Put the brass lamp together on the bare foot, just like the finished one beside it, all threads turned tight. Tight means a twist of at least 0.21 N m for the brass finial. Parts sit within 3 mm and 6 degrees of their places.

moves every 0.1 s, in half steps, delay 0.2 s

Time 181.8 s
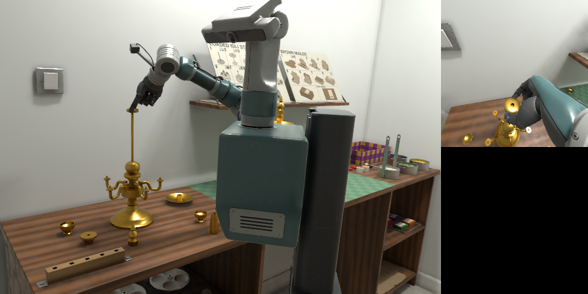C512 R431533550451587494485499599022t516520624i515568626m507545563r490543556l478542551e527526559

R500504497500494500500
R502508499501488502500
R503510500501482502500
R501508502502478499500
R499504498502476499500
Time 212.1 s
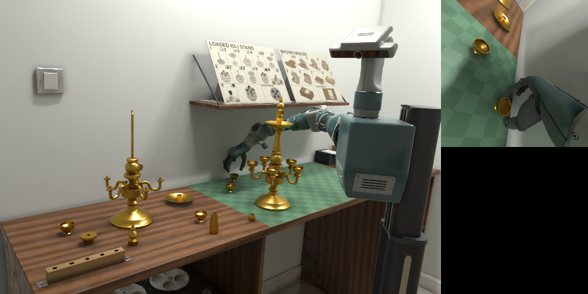C512 R527617682490597524409500459058t515510625i524583625m506584626r490540566l479539559e611542633

R505522496t500510499i499495500m500495499r500500498l500501499
R502518496t500501500i500499500m500499500r500500501l500500501
R502510496t500507499i500495500m500495499r500500499l501500500
Rt500498500i500501500m500499500r500500501
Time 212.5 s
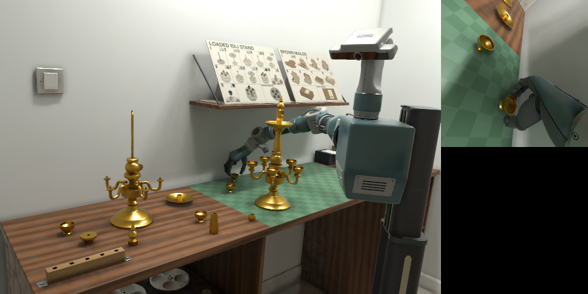C512 R528622682489596524409500459051t515515624i523580625m506581625r490540566l479539559e611545633

Ri500501500
Rt500501500i500497500m500498500
Rt500504500i500495500m500495500
Ri500495500
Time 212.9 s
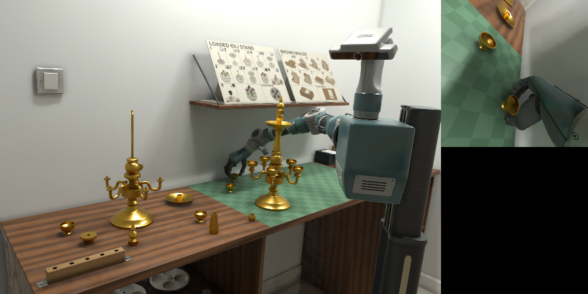C512 R528624682489596524409500459047t515516624i523579625m506578625r490540566l479539559e611545633

Rt500504500i500495500m500495500
Rt500499500i500495500m500501500
Rt499500500i500499500m500499500
Rt500509499i500498499m500496499r500500499
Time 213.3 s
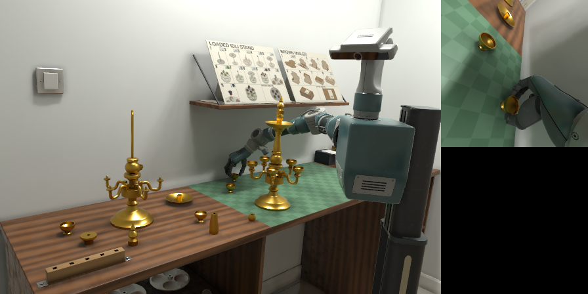C512 R528624682489596524409500459040t515519624i524573625m506574625r490540566l479539559e611545633

Rt501518497i499494499m500492498r500500497l500500498
R502496496t502523495i499491498m500490497
R502486496t502521495i499490498m500489497r500500497l501500497
R502472496t502521495i499489498m500488497r500500497
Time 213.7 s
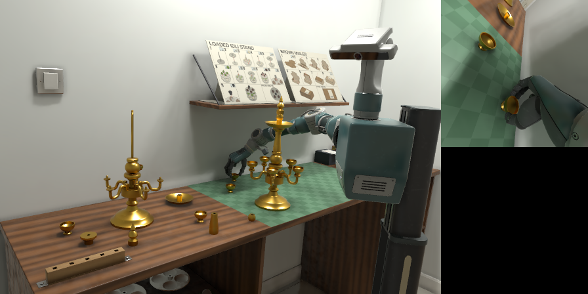C512 R528624682489596524409500459038t515520624i524572625m506574625r490540565l479539559e611545633

R502454496i498488497m500489497r500500497l501500498
R502440496r500500497l500500498
R503426495r500500497l500500498
R505424496
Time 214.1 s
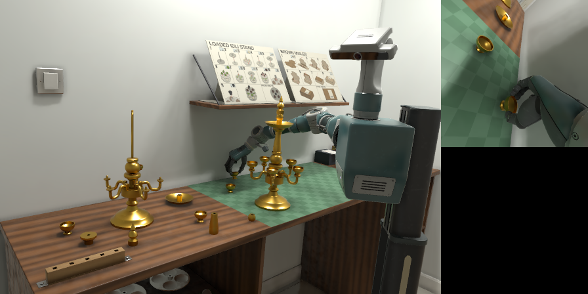C512 R528619682489596524409500459035t515522624i524572625m506572625r490540561l480539555e613544633

R502438496r500501498l500501498
R502462496
R502480496
R502488496r499501499l500501499
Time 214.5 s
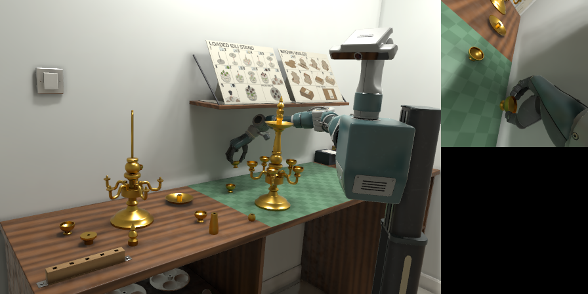C512 R528605682489596524409500459035t515522624i524571625m506572625r491540558l479540553e617543633

hold
R502496496
Rr500501499l500501499
hold
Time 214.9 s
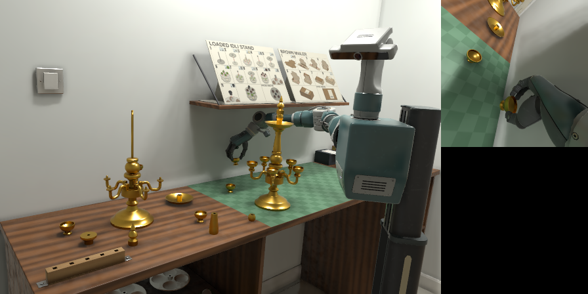C512 R528603682489596524409500459035t515522624i524571625m506572625r490541557l478541551e617543633

R502498493e493488501
R499502473500502500500
R500504452501506502500
R531506435501508502500
R563502431502510503500
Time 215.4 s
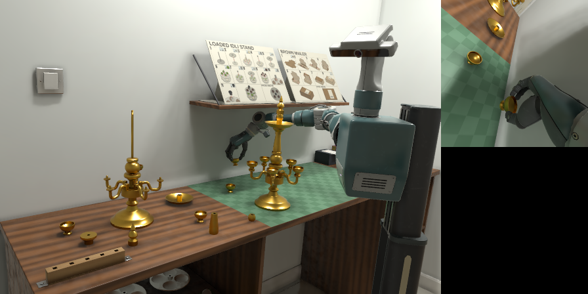C512 R527603679489596524408500460035t515522624i523571625m506572625r490542556l478542551e618541633

R587494436501510504500
R599488445501510502500
R604482454501508502500
R603478457501506502500e597540449
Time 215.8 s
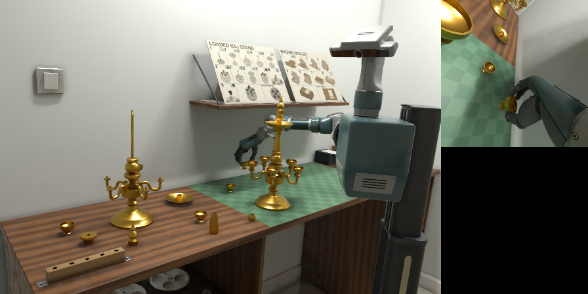C512 R541603666489596526406498467035t515522624i523571625m506572625r490542556l478542551e638549629

R603472460500506500500e592538443
R600466459500508500500e586532438
R600462459500508500500
R596456457500506500500
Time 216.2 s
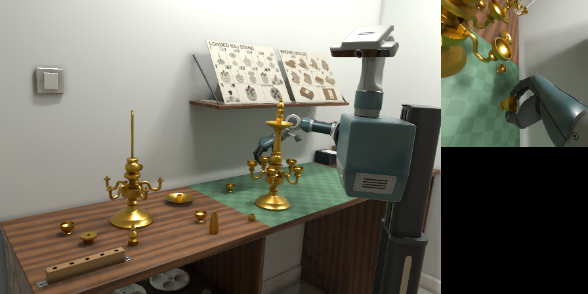C512 R562598657489595528404498472035t515522624i523571625m506572625r490542556l478542551e660557618

R592452456500506500500
R588446454500506500500e558512432
R581440451500508500500e552508434
R575434449501508502500e546502436
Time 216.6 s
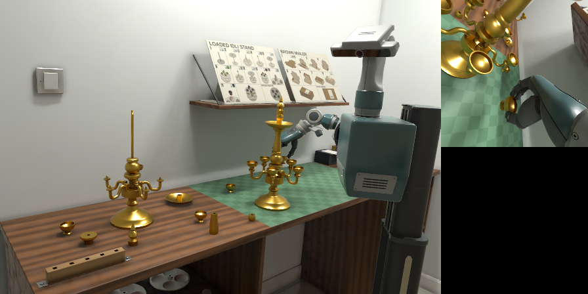C512 R582589649490595530403497478035t515522624i523571625m506572625r490542556l478542551e676560604

R566428445501508502500e537498440
R558424442500508500500e527504451
R546420439500508500500e507524474
R535416434500508500500e493534498
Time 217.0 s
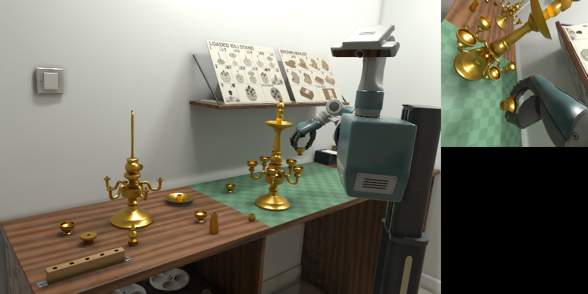C512 R598575638491594532401496484035t515522624i523571625m506572625r490542556l478542551e687561589

R521412433501510502500e477532526
R507410431501510502500e464516551
R493410429501510502500e469484560
R479414428500510500500e477444559
